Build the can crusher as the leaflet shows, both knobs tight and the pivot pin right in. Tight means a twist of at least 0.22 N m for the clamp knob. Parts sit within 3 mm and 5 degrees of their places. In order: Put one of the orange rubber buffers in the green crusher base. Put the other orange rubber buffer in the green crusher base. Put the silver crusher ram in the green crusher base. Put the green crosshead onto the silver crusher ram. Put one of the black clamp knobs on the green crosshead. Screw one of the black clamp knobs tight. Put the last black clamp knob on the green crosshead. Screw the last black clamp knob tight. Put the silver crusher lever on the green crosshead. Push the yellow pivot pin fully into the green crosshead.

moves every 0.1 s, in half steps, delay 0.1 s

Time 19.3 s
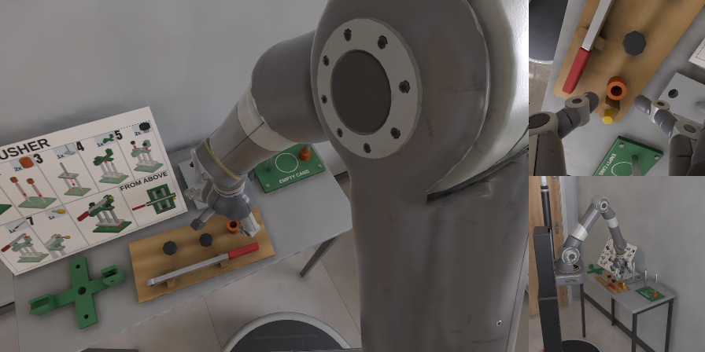C561 R491675318500600500426500567045t500464676i530624658m500533678r470625657e522521278

R500524502
R500538502
R502546502
R502538502
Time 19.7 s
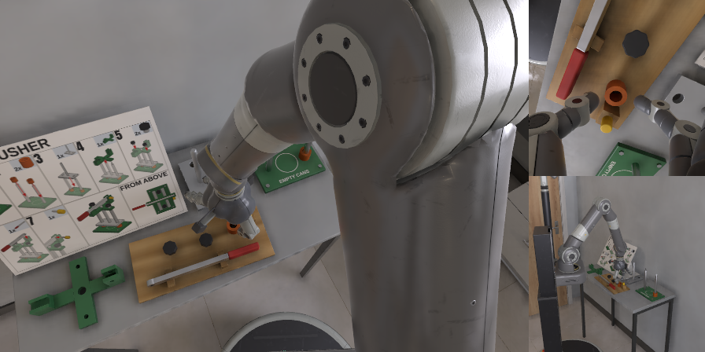C561 R491681318500600500426501567045t500464676i530624658m500533678r470625657e521524281

R502524500
R500510498
hold
R500500500
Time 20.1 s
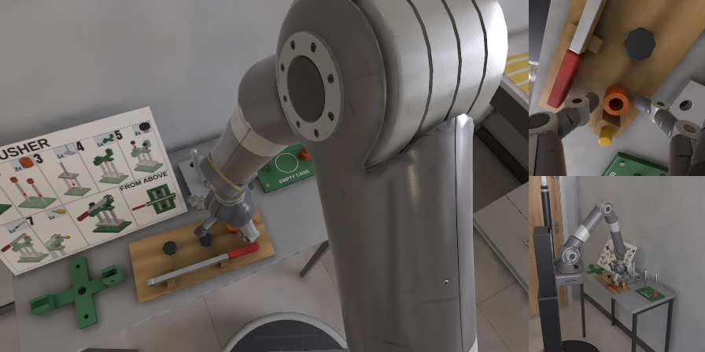C561 R491686318500600500426500567045t500464676i530624658m500533678r470625657e518528284

Rt500504500m500495500
Rt500505500
Rm500495500
Rt500505500m500495500
Rt500504500m500495500
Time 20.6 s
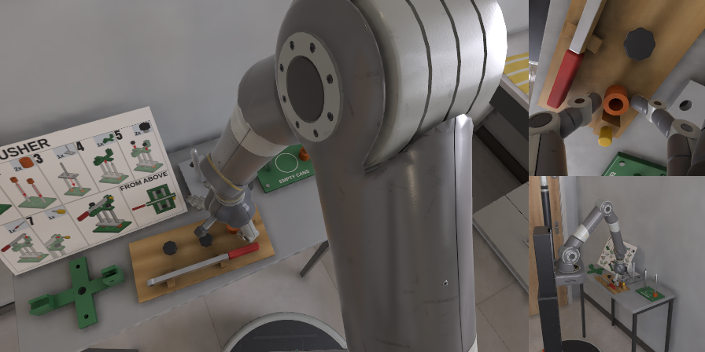C561 R491686318500600500426500567037t500468676i530624658m500529678r470625657e518528284

Rt500504500m500495500
Rt500501500m500494500
Rt500502499i500500499m500496498r500499501
R500498500i500497502m500496498r500496503
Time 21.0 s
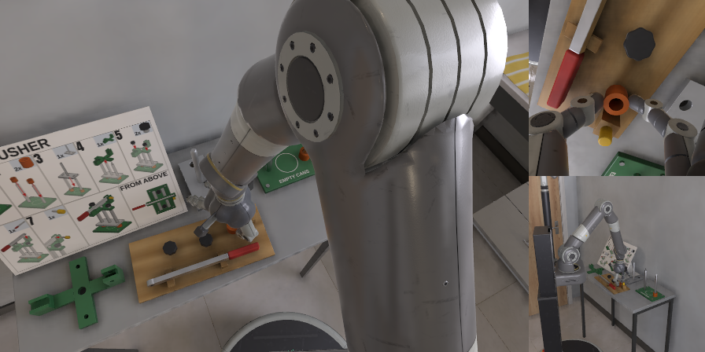C561 R491686318500600500426500567030t500471676i530624658m500524679r470625657e518528284

R502484500t500505499i500496503m500495498r500495504
R502468500i500498501r500495504
R500462500i500501499r500493506
R500466500t500503500r500493506
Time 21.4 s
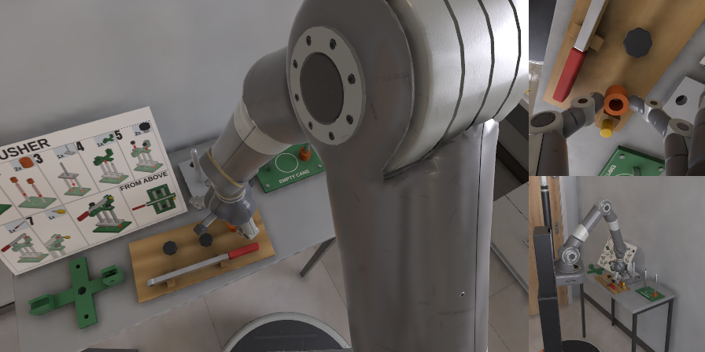C561 R491681318500600500426500567029t500472676i530614666m500524678r470619662e520525282

R500480500500500500500i500503497r500496503
Rt500503499r500501499
R500500500
hold
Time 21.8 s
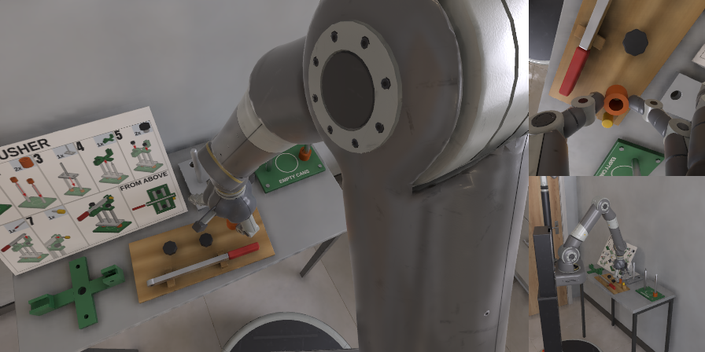C561 R491677318500600500426500567029t500472676i530611668m500524678r470612667e522523279

R500498498
R503486491
R508472485
R514452490
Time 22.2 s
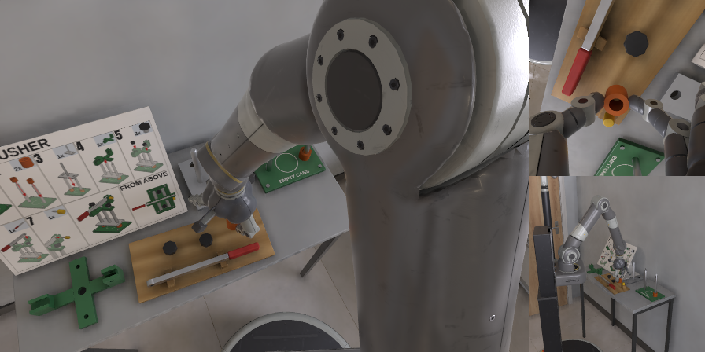C561 R491675317500600500426500567029t500472676i530611668m500524678r470613667e522522278

R521438503
R528426534
R534420561498502500500
R536420581
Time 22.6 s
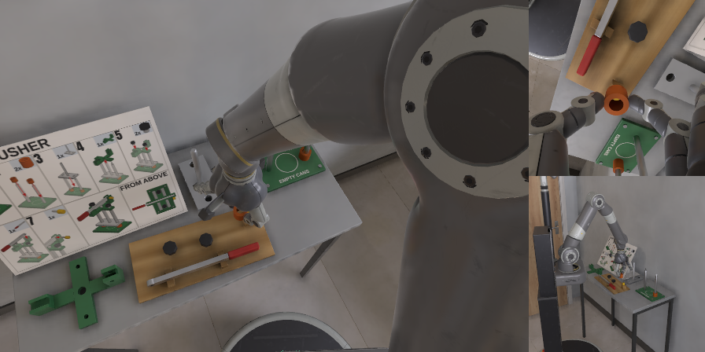C561 R497661321500600501426499567029t500472676i530611668m500524678r470613667e529515270

R539424589500502500500
R537430591500504500500
R538432593
R538436597500504498500
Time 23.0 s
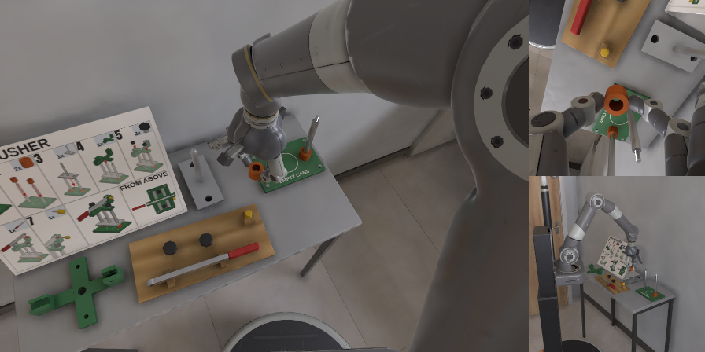C561 R505644340499600500427499569029t500472676i530611668m500524678r470613667e535513269

R538444597
R535460590
R529478578
R518504548
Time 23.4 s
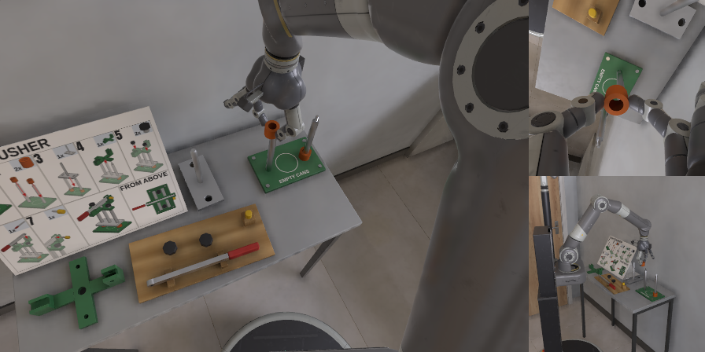C561 R513633360500600500428500570029t500472676i530611668m500524678r470613667e538517276

R505522517
R500518502
hold
hold
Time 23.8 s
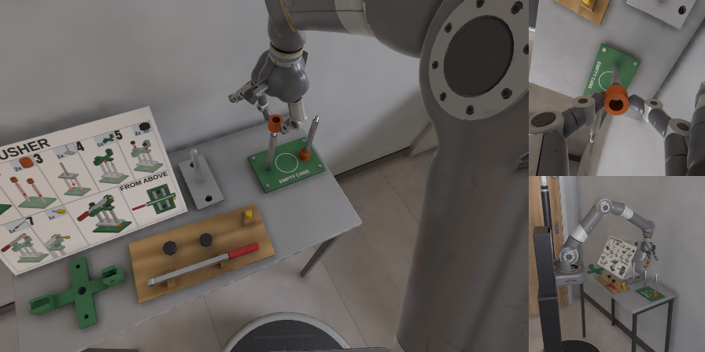C561 R514636365500600500428500570029t500472676i530611668m500524678r470613667e539521281

hold
R498512498
R497526496
R500534498
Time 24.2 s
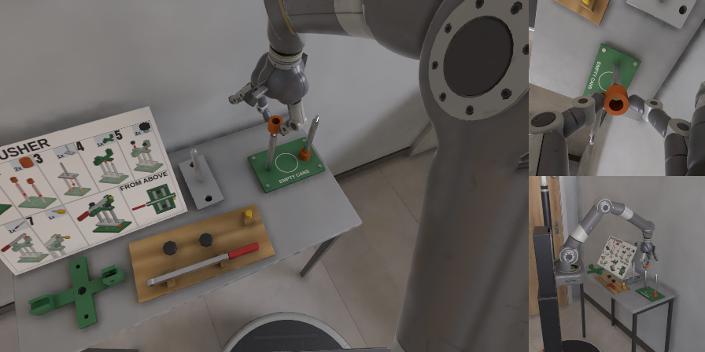C561 R514638364500600500428500570029t500472676i530611668m500524678r470613667e538521281

R500534498
R500534500
R500538500504500497500
R500546498514500486500
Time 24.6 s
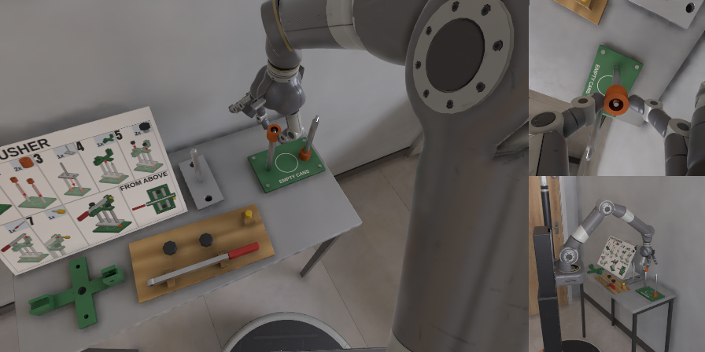C561 R514646364501600500428500570029t500472676i530611668m500524678r470613667e538523284

R497552494526500473500
R495548493533500468500e434496482
R493542493533500468500e433502485
R495542495532500470500e423512488
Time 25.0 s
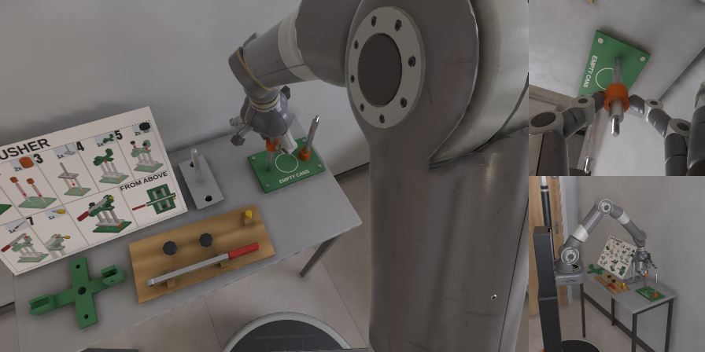C561 R514657364519596519429501570029t500472676i530611668m500524678r470613667e528524283

R495546495532500470500e414522492
R495554495528498473500e407536499
R496570499517498483500
R498584500
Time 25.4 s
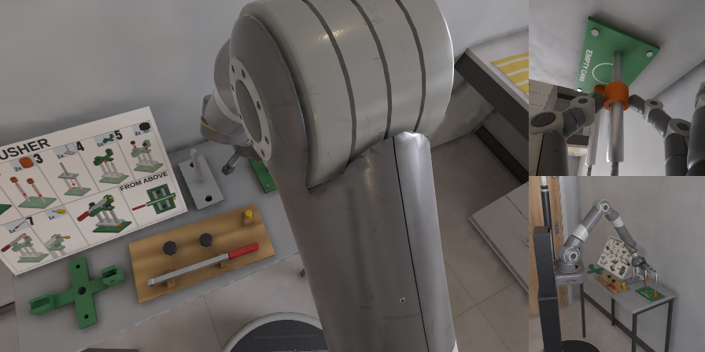C561 R513668363536585537429500570029t500472676i530611668m500524678r470613667e511528282

R500580500504500497500
R500560500
R500540500
R502524500
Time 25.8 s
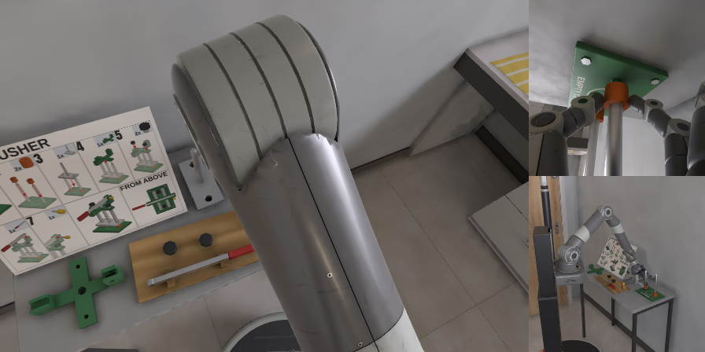C561 R513683363538584539429500570029t500472676i530611668m500524678r470613667e500540287

R500512500
hold
hold
Ri500505496m500495499
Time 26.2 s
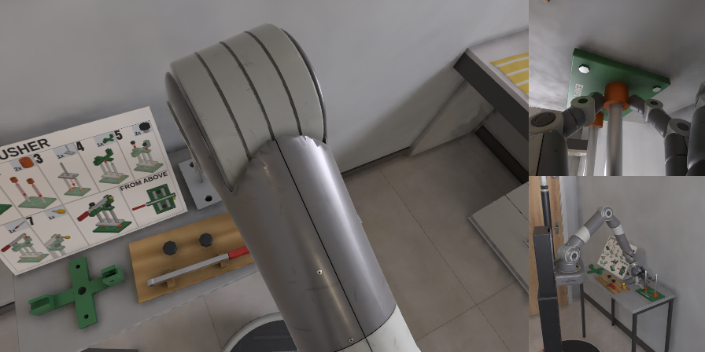C561 R513686363538584539429500570029t500472676i530611668m500524678r470613667e499542288

Rt500501500i500503498m500498500r500502499
Rt500499500i500501500m500501500r500501500
Rt500498500m500502500
Rt500497500m500503500
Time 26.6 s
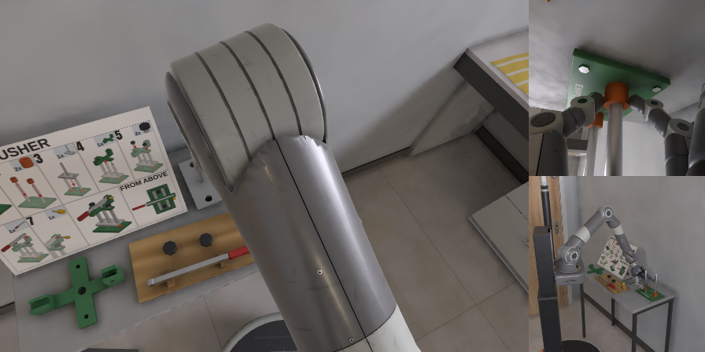C561 R513686363538584539429500570031t500471676i530611668m500525678r470614666e499542288

Rt500496500m500504500
Rt500494500i500505497m500507500r500505496
Ri500509493r500507494
Rt500497500i500510492r500506495
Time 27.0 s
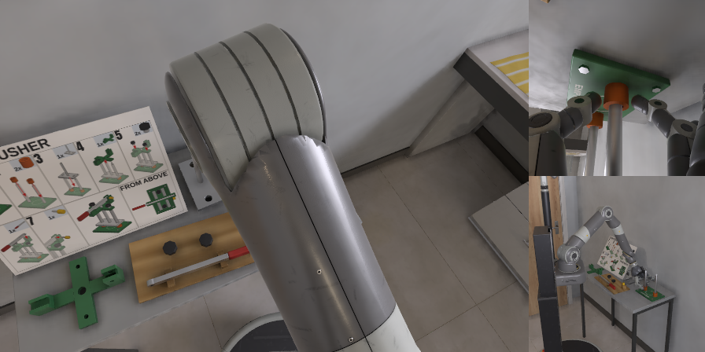C561 R513686363538584539429500570041t500466676i530613666m500531678r470614666e499542288

Ri500508493r500505496
Ri500505495r500505496
R500488500i500503497r500505496
R500470500i500502498r500505496
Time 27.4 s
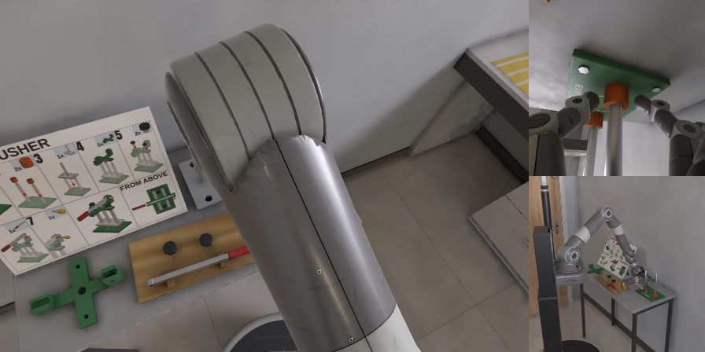C561 R513686363538584539429500570045t500465676i530623658m500533678r470616664e499542288

R502444500r500505496
R502420500i500501499r500505496
R502412500491500508500r500505495
R504416501481500517500
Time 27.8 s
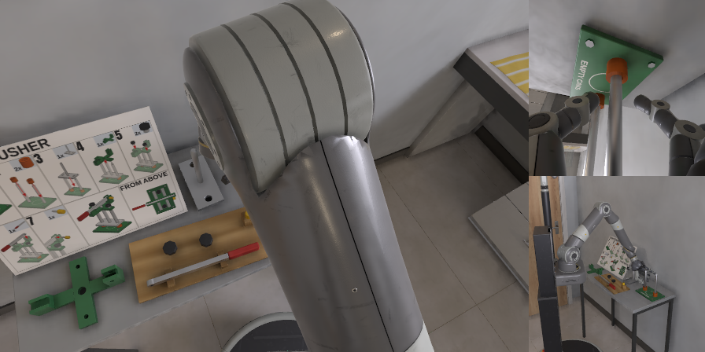C561 R513672363537584539428500570046t500464676i530624657m500533678r470621660e504534284

R507418507475500522500r500504496
R507424507472502527500r500503497
R505434505470502529500r500503497
R505442507468500530500
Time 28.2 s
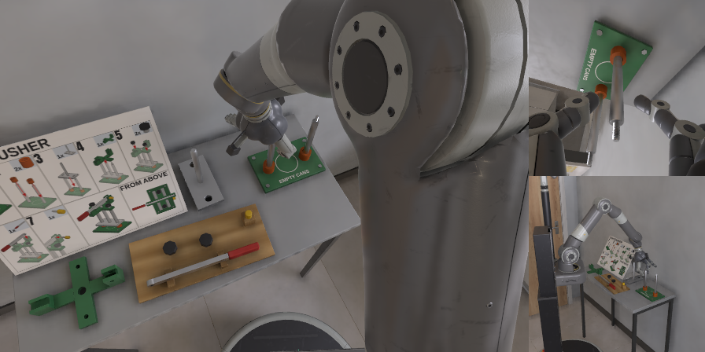C561 R514655363522595523429500570046t500464676i530624657m500533678r470620661e525523281

R505442505468500530500t500504500m500496500r500505496
R500434502474500527500t500506499i500499502m500490498r500504496
R493428495481502519500t500503500i500501500m500497500r500505495
R478444479490506512500t500507498i500498502m500490497r500503497
